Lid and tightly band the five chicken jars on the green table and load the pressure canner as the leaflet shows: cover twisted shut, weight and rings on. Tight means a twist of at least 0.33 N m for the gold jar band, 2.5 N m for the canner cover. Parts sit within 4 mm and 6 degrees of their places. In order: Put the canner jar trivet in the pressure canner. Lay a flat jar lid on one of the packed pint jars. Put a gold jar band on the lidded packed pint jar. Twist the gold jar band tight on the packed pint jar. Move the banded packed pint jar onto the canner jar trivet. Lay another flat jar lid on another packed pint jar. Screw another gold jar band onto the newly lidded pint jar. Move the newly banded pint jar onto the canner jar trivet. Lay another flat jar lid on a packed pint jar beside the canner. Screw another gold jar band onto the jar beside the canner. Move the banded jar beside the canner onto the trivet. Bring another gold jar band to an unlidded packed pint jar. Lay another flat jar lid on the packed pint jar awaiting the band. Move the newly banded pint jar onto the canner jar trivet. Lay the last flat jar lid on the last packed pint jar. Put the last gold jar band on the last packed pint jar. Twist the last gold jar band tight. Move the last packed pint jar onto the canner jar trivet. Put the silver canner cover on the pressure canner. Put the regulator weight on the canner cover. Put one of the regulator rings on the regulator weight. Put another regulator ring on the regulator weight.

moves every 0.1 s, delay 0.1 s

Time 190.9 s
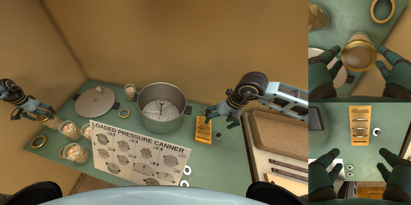C553 R574617309500600500596500472080t519452631i519547631m481547631r481453631e626556253 L344640331500600500405500469075t519545631i519454631m481454631r481546631e382560269 E500553

L501499498501432500500
L501499498501432500500e499496503
L501499499500433500500t500499500i500501500m500502500r500498500
L500498499500443500500t500495500i500507500m500507500r500493500
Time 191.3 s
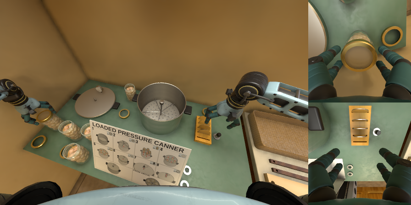C553 R574617309500600500596500472080t519452631i519547631m481547631r481453631e626556253 L345640331500600500457500410075t519545631i519454631m481454631r481546631e382559269 E500553

L500498499500456500500i500505500m500505500r500495500
L501499499500473500500t500497500i500502500m500502500r500498500
Lt500491499i500514499m500514499r500486499
Lt500480497i500530495m500530495r500470495
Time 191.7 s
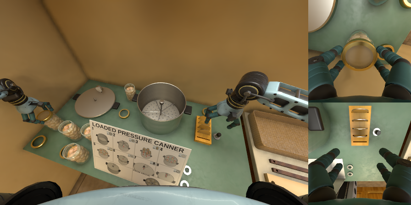C553 R574617309500600500596500472080t519452631i519547631m481547631r481453631e626556253 L345640331500600500496500400065t519540631i519459631m481460631r481540631e382558270 E500553

L500499498500501500500t500473495i500541489m500540489r500460489
L501501498500512500500t500475495
L501502499500524500500
L501503499500542500500
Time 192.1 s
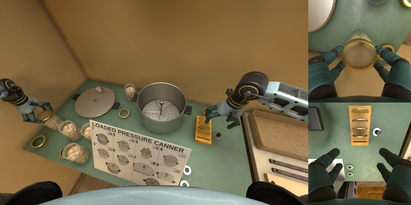C553 R574617309500600500596500472080t519452631i519547631m481547631r481453631e625556253 L344640331500600500480500402060t519537631i519461631m481462631r481537631e382559270 E500553

L501503499500556500500
L501503498500565500500
L501503498500568500500
L501505498500569500500
